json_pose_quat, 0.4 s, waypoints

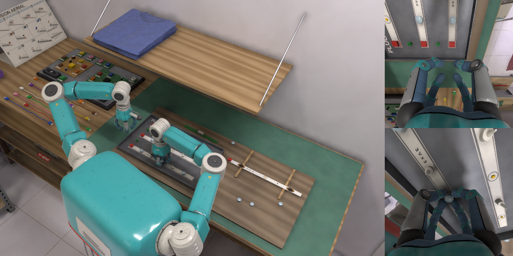R 356 132 850, 0 0 -100, 41 -91 0, 18, tips 0 -16 123, 16 0 123, 0 15 123, -15 0 122. L 335 336 946, 0 0 -100, -59 -81 0, 29, tips 0 21 123, 21 0 123, 0 -21 123, -21 0 123. Base. Camera -349 -623 2116, 54 45 -71, 66 -75 3
{"right": {"position": [0.356, 0.132, 0.850], "rotation": [0.001, -0.978, -0.210, 0.000], "gripper": 0.018, "thumb": [0.000, -0.016, 0.123], "index": [0.016, 0.000, 0.123], "middle": [0.000, 0.015, 0.123], "ring": [-0.015, 0.000, 0.122]}, "left": {"position": [0.335, 0.336, 0.946], "rotation": [0.001, 0.951, -0.308, -0.002], "gripper": 0.029, "thumb": [0.000, 0.021, 0.123], "index": [0.021, 0.000, 0.123], "middle": [0.000, -0.021, 0.123], "ring": [-0.021, 0.000, 0.123]}, "base": [0.000, 0.000, 0.000]}

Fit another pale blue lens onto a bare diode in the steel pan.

{"right": {"position": [0.357, 0.133, 0.862], "gripper": 0.010, "thumb": [0.000, -0.012, 0.123], "index": [0.013, 0.000, 0.123], "middle": [0.000, 0.012, 0.123], "ring": [-0.014, 0.000, 0.123]}, "left": {"index": [0.022, 0.000, 0.124], "middle": [0.000, -0.022, 0.123]}}
